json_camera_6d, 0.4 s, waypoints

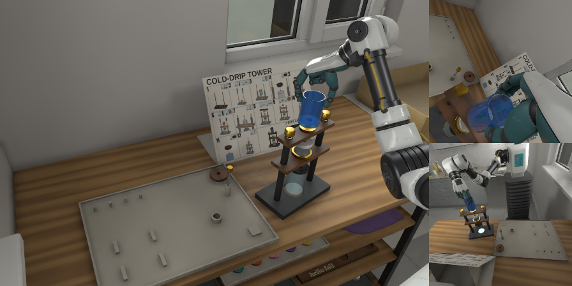R 260 -115 977, -3 79 61, -88 -32 36, 53, tips 15 12 124, 24 80 125, 7 80 125, -10 43 56, -22 42 51. Base. Camera 825, 4 -80 -60
{"arm": {"position": [0.260, -0.115, 0.977], "rotation": [-0.479, 0.524, -0.704, -0.877, -0.316, 0.361], "gripper": 0.053, "thumb": [0.015, 0.012, 0.124], "index": [0.024, 0.080, 0.125], "middle": [0.007, 0.080, 0.125], "ring": [-0.010, 0.043, 0.056], "little": [-0.022, 0.042, 0.051]}, "base": [0.000, 0.000, 0.000]}

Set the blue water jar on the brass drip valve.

{"arm": {"position": [0.260, -0.107, 0.982], "rotation": [-0.480, 0.524, -0.704, -0.877, -0.318, 0.361], "gripper": 0.039, "thumb": [0.016, 0.027, 0.122], "index": [0.023, 0.072, 0.124], "middle": [0.006, 0.073, 0.124], "ring": [-0.011, 0.043, 0.056], "little": [-0.021, 0.042, 0.051]}, "base": [0.000, 0.000, 0.000]}
